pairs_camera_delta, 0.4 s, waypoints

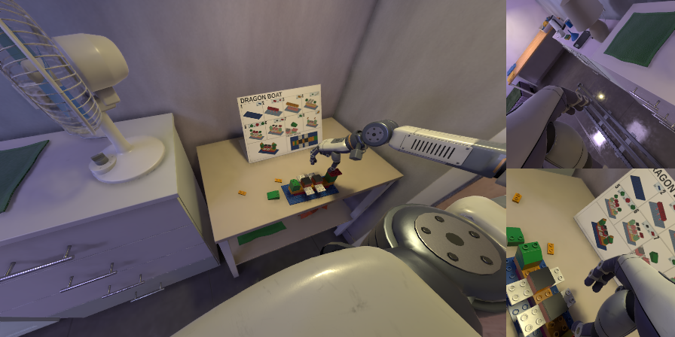R 268 -14 658, 0 67 75, -75 -50 44, 50, tips 15 14 125, 24 80 126, 6 79 125, -10 40 65, -22 39 59. L -344 22 86, -1 71 70, 100 -2 4, 96, tips 15 12 123, 21 -106 124, 4 -106 125, -13 -107 122, -28 -104 102. Base. Head -29 48. Camera 600, 0 -67 -74

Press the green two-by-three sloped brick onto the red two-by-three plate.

R: position x=-36 y=+11 z=-8 rotation rx=+0.1 ry=-18.1 rz=-20.6 grip=-1 thumb thumb_x=+0 thumb_y=+1 thumb_z=+0 index index_x=+0 index_y=-1 index_z=+0 middle middle_x=+0 middle_y=+1 middle_z=+0 ring ring_x=+0 ring_y=+0 ring_z=+1 little little_x=+0 little_y=+0 little_z=+1 | L: position x=+0 y=+0 z=+0 | base forward=+0 left=+0 turn_left=+0.0 | head pan=+0.1 tilt=+0.0
